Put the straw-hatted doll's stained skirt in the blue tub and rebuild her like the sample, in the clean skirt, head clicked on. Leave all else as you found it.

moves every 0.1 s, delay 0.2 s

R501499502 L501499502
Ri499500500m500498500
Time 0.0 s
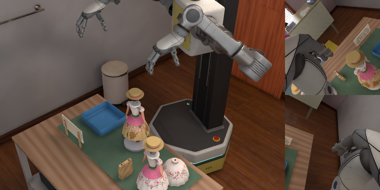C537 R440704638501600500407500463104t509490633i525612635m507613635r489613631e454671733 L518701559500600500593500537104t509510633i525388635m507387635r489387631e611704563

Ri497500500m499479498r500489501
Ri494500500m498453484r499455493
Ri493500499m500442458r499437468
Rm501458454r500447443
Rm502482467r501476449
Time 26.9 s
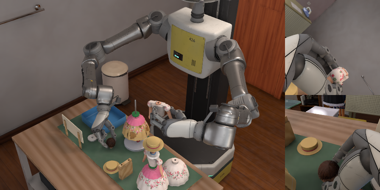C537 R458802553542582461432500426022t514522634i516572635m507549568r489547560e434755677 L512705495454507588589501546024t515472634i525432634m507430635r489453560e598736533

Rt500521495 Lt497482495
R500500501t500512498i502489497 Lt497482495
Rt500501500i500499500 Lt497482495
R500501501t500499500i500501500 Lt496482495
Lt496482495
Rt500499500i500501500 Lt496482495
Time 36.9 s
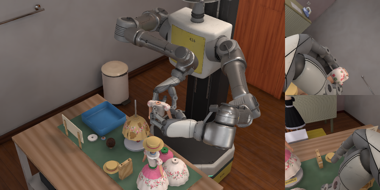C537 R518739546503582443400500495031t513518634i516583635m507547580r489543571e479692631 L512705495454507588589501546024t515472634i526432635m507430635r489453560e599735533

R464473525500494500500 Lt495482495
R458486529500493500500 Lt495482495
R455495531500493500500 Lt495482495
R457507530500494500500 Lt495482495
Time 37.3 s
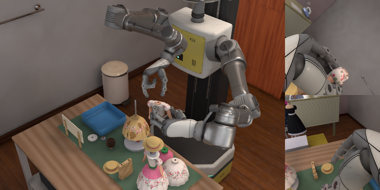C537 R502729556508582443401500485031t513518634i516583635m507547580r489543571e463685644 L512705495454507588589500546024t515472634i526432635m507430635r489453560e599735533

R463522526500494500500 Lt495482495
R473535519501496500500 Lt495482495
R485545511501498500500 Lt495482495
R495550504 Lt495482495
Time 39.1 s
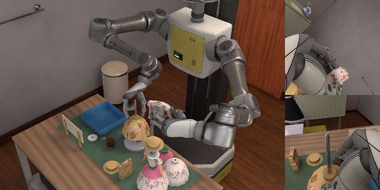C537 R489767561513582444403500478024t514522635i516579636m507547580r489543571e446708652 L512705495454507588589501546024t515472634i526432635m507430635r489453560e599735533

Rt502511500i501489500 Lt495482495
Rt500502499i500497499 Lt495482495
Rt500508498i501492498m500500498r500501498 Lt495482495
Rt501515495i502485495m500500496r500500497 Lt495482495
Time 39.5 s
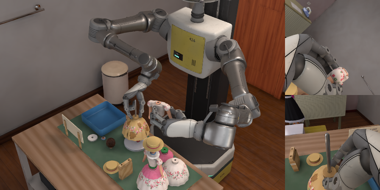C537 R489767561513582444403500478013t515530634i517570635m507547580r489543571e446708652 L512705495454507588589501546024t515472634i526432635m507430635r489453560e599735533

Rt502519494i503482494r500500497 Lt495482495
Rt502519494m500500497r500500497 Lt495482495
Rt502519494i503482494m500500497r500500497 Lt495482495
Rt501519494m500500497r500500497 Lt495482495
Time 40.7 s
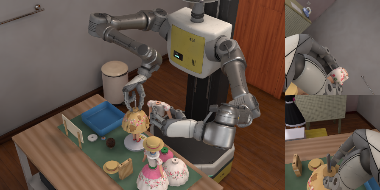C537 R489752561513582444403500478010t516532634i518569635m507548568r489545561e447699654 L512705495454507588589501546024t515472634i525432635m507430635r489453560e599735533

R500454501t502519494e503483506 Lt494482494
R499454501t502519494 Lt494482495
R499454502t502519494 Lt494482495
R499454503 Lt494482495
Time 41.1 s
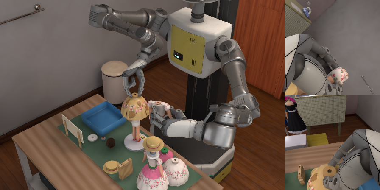C537 R488730561513582444403500478011t516532634i518569635m507549567r489547560e448690657 L512705495454507588589500546024t515472634i525432635m507431635r489453560e599735533

R492463510 Lt494482495
R478480522 Lt494482495m500512495
R466496533 Lt494482495
R461507537 Lt494482495
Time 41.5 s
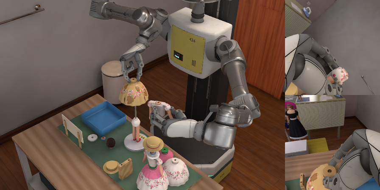C537 R482717567512582444403500478011t516532634i518569635m507549567r489547560e447683665 L512705494454507588589501546024t515472634i525432635m507431635r489453560e599735533

R461511538 Lt494482495
R462511537 Lt494482495
R463512537 Lt494482495
R463515537 Lt494482495
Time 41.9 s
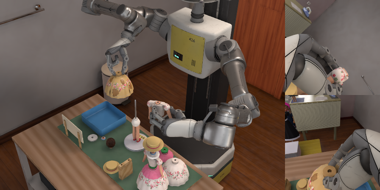C537 R465722583513582444403500478011t516532634i518569635m507549567r489547560e435688685 L512705495454507588589500546024t515472634i525432635m508431635r489453560e599735533

R465521534 Lt494482495
R470530529 Lt494482495
R478540522 Lt494482495
R486547514 Lt494482495
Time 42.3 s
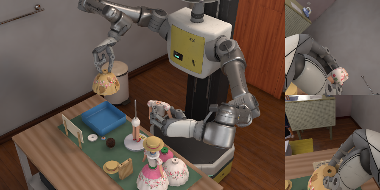C537 R452731596513582444403500477011t516532634i518569635m507549567r489547560e428696705 L512705495454507588589501546024t515472634i525432635m508431635r489453560e599735533

R493551508500500500500 Lt494482495
R498553504 Lt494482495
R500551502 Lt494482495
R501545501 Lt494482495
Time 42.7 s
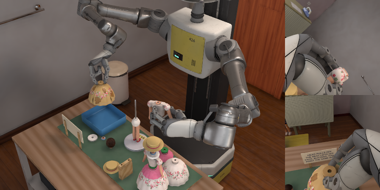C537 R448757599513582444403500477011t516532634i518569635m507549567r489547560e425707709 L512705495454507588589500546024t515472634i525432635m508431635r489453560e599735533

R501535501500500500500e497517495 Lt494482495
R501523501 Lt494482495
R500512502 Lt494482495
Lt494482495
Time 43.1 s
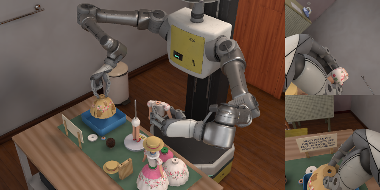C537 R448771599513582444403500477011t516532634i518569635m507549567r489547560e424715707 L512705495454507588589501546024t515472634i525432635m508431635r489453560e599735533

Lt494482495m499511495
Lt494482495
Lt494482495
R500501501 Lt494482495
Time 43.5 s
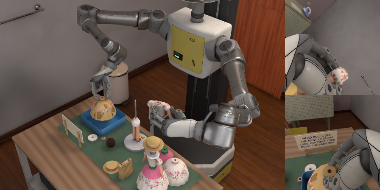C537 R448771599513582444403500477011t516532634i518569635m507549567r489547560e424715707 L512705495454507588589501546024t515472634i525432635m507430635r489453560e599735533

R501505502 Lt494482495
R501512502 Lt494482495
R500520502 Lt494482495
R500523501 Lt494482495
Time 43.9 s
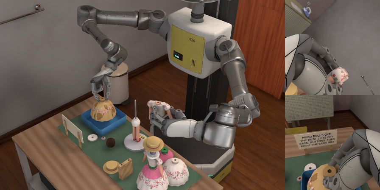C537 R448774600513582444403500477011t516532634i518569635m507549567r489547560e424717707 L512705495454507588589501546024t515472634i525432635m507430635r489453560e599735533

R501521501 Lt494482495
R500516501 Lt494482495
R500511502 Lt494482495
R500506502 Lt494482495
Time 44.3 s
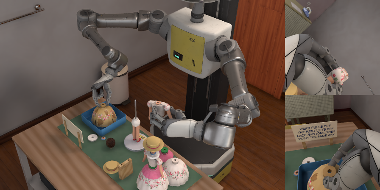C537 R448784600513582444403500477011t516532634i518569635m507549567r489547560e423723706 L512705495454507588589500546024t515472634i525432635m507430635r489453560e599735533

Lt494482495
R501500501 Lt494482495
Rt505519494 Lt494482495
Rt505519494 Lt494482495
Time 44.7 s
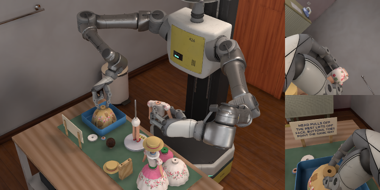C537 R448785600513582444403500477011t516532634i518569635m507549567r489547560e423724706 L512705495454507588589501546024t515472634i525432635m507430635r489453560e599735533

Rt503511497i501490497 Lt494482495
R500500501t500501500i500499500 Lt494482495
Rt500499500i500501500 Lt494482495
Rt500499500 Lt494482495
Rt500499500 Lt494482495
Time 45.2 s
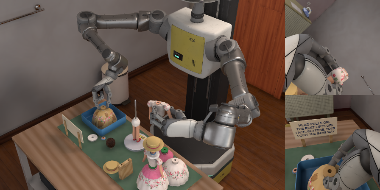C537 R448785600513582444403500477013t515530634i518571635m507549567r489547560e423724706 L512705495454507588589501546024t515472634i525432635m507430635r489453560e599735533

Rt500499500i500501500 Lt494482495
R500498503t499496500i500504500 Lt494482495
R499494505t499491500i500510500m500499505r500498505 Lt494482495
R498485508t498489500i499512500m500499506 Lt494482495
R498474511t498488500i499512500m500501508r500499506 Lt494482495
R498463511t498489500i499511500m500500507r500499506 Lt494482495
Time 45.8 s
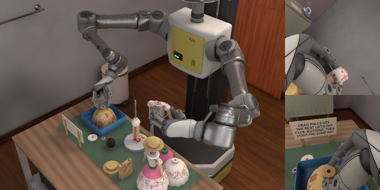C537 R448784601513582444403500477023t514524634i518578635m507548570r489545563e423722708 L512705495454507588589500546024t515472634i525432635m507430635r489453560e599735533

R499455506m500500506r500499505 Lt494482495
R500450502m500499504r500499504e504470506 Lt494482495
R500448500i500501500 Lt494482495
R502447499 Lt494482495
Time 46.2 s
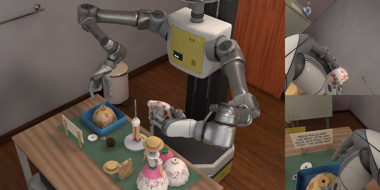C537 R448764604513582444403500477041t512511634i516591635m507548579r489544570e424711713 L512705495454507588589501546024t515472634i525432635m507430635r489453560e599735533

R505449496 Lt494482495
R511452489499499500500 Lt494482495
R518459481500498500500 Lt494482495
R525468473500498500500 Lt494482495
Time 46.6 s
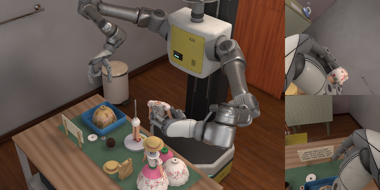C537 R449744602513582444403500477042t512511634i516591635m507547580r489544571e427700712 L512705495454507588589501546024t515472634i525432635m507430635r489453560e599735533

R531479468500498500500e509487454 Lt494482495
R534488465499498500500e511490451 Lt494482495
R535495464499498500500 Lt494482495
R536498464499498500500 Lt494482495
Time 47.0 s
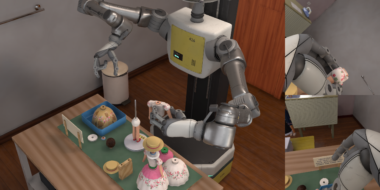C537 R461732589515582445403500474042t512511634i516591635m507547580r489544571e431694693 L512705495454507588589500546024t515472634i525432635m507430635r489453560e599735533

R535499464499498500500 Lt494482495
R535499464499497500500 Lt494482495
R535499464 Lt494482495
R535499464499498500500 Lt494482495
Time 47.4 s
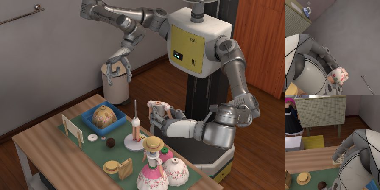C537 R478732571517582445404500471042t512511634i516591635m507547580r489544571e438693672 L512705495454507588589501546024t515472634i525432635m507430635r489453560e599735533

R535499464499498500500 Lt494482495
R535499464499497500500 Lt494482495
R535499464 Lt494482495
R535498465499498500500 Lt494482495
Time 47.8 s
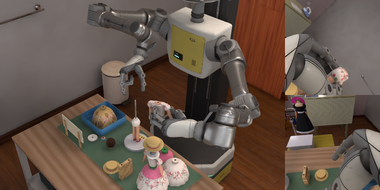C537 R492732556518582446405500468042t512511634i516591635m507547580r489544571e450692653 L512705495454507588589501546024t515472634i525432635m507430635r489453560e599735533

R535499465499497500500 Lt494482495
R534499464 Lt494482495
R534500464499498500500 Lt494482495
R534505465499497500500 Lt494482495
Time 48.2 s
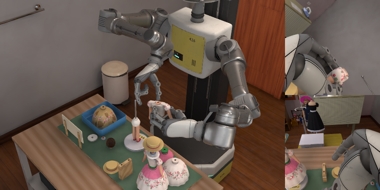C537 R509732537520582447407500464042t512511634i516591635m507547580r489544571e466693639 L512705495454507588589501546024t515472634i525432635m507430635r489453560e599735533

R532514467 Lt494482495
R527525471498498500500 Lt494482495
R520536479 Lt494482495
R512544487 Lt494482495
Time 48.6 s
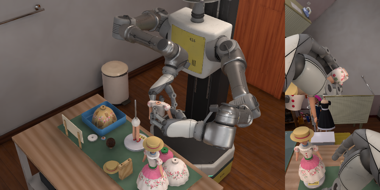C537 R523739522522582448408500461042t512511634i516591635m507547580r489544571e482698627 L512705495454507588589501546024t515472634i525432635m507430635r489453560e599735533

R506548494 Lt494482495m499511496
R502550499 Lt494482495
R500550502e500532495 Lt494482495
R500547501e501533496 Lt494482495i500505498
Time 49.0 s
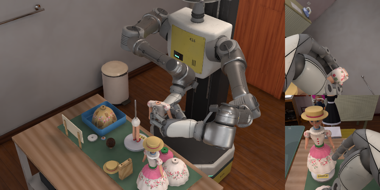C537 R527760518522582447408500461042t512511634i516591635m507547580r489544571e486709623 L512705495454507588589500546024t515472634i525432635m507430635r489453560e599735533

R501541498 Lt494482495
R502532496500500500500 Lt494482495
R503519496 Lt494482495i499504499
R502509498 Lt494482495
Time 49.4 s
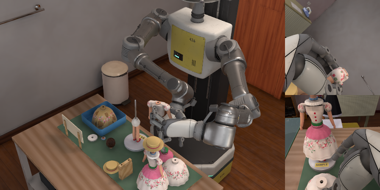C537 R528778516523582447408500461042t512511634i516591635m507547580r489544571e488720621 L512705495454507588589500546024t515472634i526432634m507430635r489453560e599735533

Lt494482495
Lt494482495
Lt494482495
R500499501 Lt494482495
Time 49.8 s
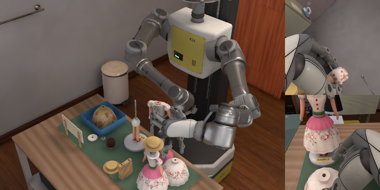C537 R528781515523582447408500461042t512511634i516591635m507547580r489544571e489722620 L512705495454507588589501546024t515472634i526432635m507430635r489453560e599735533

R501501499t500501500i500497500 Lt494482495
R502506497t501504500i500493500 Lt494482495
R503509496t501508500i500490500 Lt494482495
R503509496t502509500i500489500 Lt494482495
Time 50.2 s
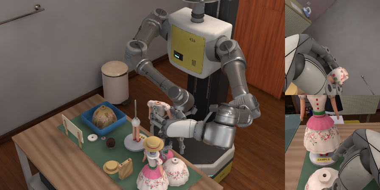C537 R528782514523582447408500461039t512512634i516588635m507547580r489544571e490723620 L512705495454507588589501546024t515472634i526432635m507430635r489453560e599735533

R502506497t501508500i500489500 Lt494482495
R501503498t501507500i500489500 Lt494482495
R501500500t501507500i500489500 Lt494482495
Rt502509500i500495500 Lt494482495
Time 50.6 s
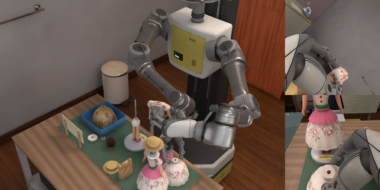C537 R529786512523582447408500461022t514522634i516574636m507547580r489544571e493725619 L512705495454507588589501546024t515472634i526432635m507430635r489453560e599735533

Rt501510500i500495500 Lt494482495
Rt501505500i500498500 Lt494482495
Rt500503498i502490497m500500499r500500499 Lt494482495
Rt500510496i503482494m500500496r500500497 Lt494482495
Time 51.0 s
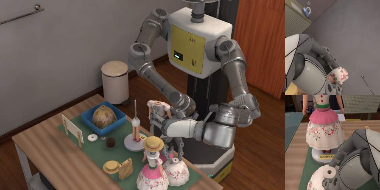C537 R530786512523582447408500461012t515530635i516569636m507547580r489544571e493725619 L512705495454507588589501546024t515472634i526432635m507430635r489453560e599735533

Rt501517494i503479492 Lt494482495
Rt501519495i502482494m500500497r500500497 Lt494482495
R500496502t502520495m500500497r500500497 Lt494482495
R500492502t502520495m500500497r500500497 Lt494482495m500512495
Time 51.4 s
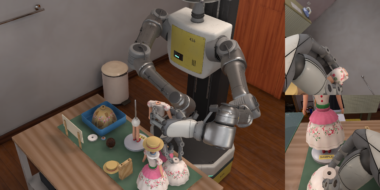C537 R530786512523582447408500461012t515528634i517565635m507547576r489544568e493725619 L512705495454507588589501546024t515472634i526432635m507430635r489453560e599735533

R500485501t501520495m500500497r500500497 Lt494482495
R500476501t501519495i503482493m500500497r500501497 Lt494482495
R500466502t501519495m500500497r500501497e502477500 Lt494482495
R500456502t501519495m500500497r500501497e503469501 Lt494482495
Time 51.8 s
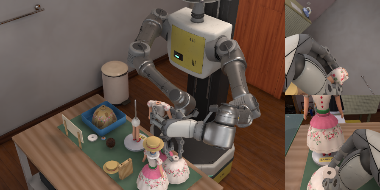C537 R529780512523582447408500461012t515529634i517566635m507548573r489544564e493722619 L512705495454507588589501546024t515472634i526432635m508430635r489453560e599735533

R500449502t501519495m500500497e504465503 Lt494482495
R500446502t501519495m500501497r500501498e506464504 Lt494482495
R499446501t501519495 Lt494482495
R500446502t501519495r500501499 Lt494482495
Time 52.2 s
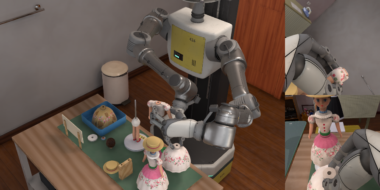C537 R529756512522582447408500461012t515528634i517565635m507548568r489546561e494706621 L512705495454507588589501546024t515472634i526432635m508430635r489453560e599735533

R498446504t501519495 Lt494482495
R494447508t501519495 Lt494482495
R489450514500501500500t501519495 Lt494482495
R484454521500502500500t501519495 Lt494482495
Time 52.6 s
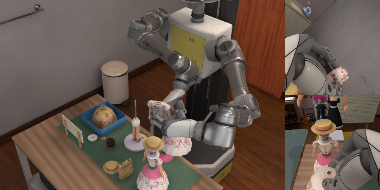C537 R528733514522582447408500461012t515528634i517565635m507549568r489546560e494693624 L512705495454507588589501546024t515472634i526432635m508430635r489453560e599735533

R479462528500503500500t501519495 Lt494482495
R473471534500503500500t501519495 Lt494482495
R469481538501504500500t501519495 Lt494482495
R466489540501504500500t501520495 Lt494482495
